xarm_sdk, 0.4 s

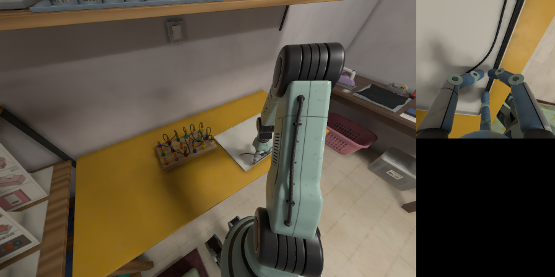R 256 -346 38, -6 -16 -99, -98 22 2, 33, tips 0 -12 147, 11 7 147, -42 25 147. Base. Head -34 49. Camera 38 166 713, 55 -37 -75, -56 -83 0
arm.set_servo_cartesian([256.0, -345.8, 37.8, 178.6, -9.6, -102.4])
arm.set_gripper_position(199)
arm.move_thumb(0.0, -11.7, 146.6)
arm.move_index(11.4, 6.8, 146.7)
arm.move_middle(-42.4, 24.6, 146.7)
base.move(0.0, 0.0, 0.0)
head.move(-34.1, 48.8)

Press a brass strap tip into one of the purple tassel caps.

arm.set_servo_cartesian([254.0, -339.4, 37.7, 178.0, -8.3, -103.8])
arm.set_gripper_position(191)
arm.move_thumb(0.0, -11.4, 146.6)
arm.move_index(9.8, 5.5, 146.7)
arm.move_middle(-42.6, 24.8, 146.7)
base.move(-0.1, 0.1, 0.0)
head.move(-34.0, 48.8)
